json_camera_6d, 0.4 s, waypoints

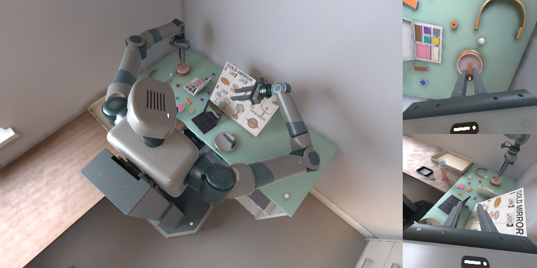R 191 -222 1066, -71 -5 71, 42 -83 36, 45. L -143 -552 1399, 0 44 90, -91 -37 19, 18. Base. Camera 1110, 0 -45 -89
{"right": {"position": [0.191, -0.222, 1.066], "rotation": [-0.573, -0.549, -0.608, 0.417, -0.835, 0.360], "gripper": 0.045}, "left": {"position": [-0.143, -0.552, 1.399], "rotation": [-0.419, 0.814, -0.402, -0.908, -0.374, 0.190], "gripper": 0.018}, "base": [0.000, 0.000, 0.000]}

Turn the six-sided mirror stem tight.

{"right": {"position": [0.191, -0.222, 1.066], "rotation": [-0.573, -0.549, -0.609, 0.417, -0.835, 0.360], "gripper": 0.045}, "left": {"position": [-0.142, -0.552, 1.399], "rotation": [-0.424, 0.810, -0.406, -0.906, -0.378, 0.191], "gripper": 0.007}, "base": [0.000, 0.000, 0.000]}
